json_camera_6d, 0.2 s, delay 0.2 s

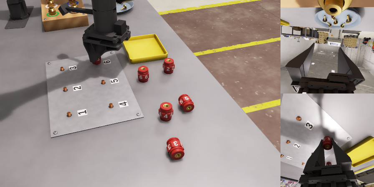R -125 -103 782, 1 78 63, 37 -59 72, 27. L -154 -395 1021, 90 32 31, -2 -68 74, 75. Camera 435, -2 -78 -63
{"right": {"position": [-0.125, -0.103, 0.782], "rotation": [-0.929, -0.227, 0.293, 0.370, -0.588, 0.719], "gripper": 0.027}, "left": {"position": [-0.154, -0.395, 1.021], "rotation": [-0.442, 0.666, 0.601, -0.017, -0.676, 0.737], "gripper": 0.075}}

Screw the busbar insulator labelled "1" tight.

{"right": {"position": [-0.123, -0.104, 0.784], "rotation": [-0.352, -0.594, 0.723, 0.936, -0.238, 0.261], "gripper": 0.024}, "left": {"position": [-0.154, -0.395, 1.021], "rotation": [-0.442, 0.665, 0.602, -0.015, -0.676, 0.736], "gripper": 0.075}}
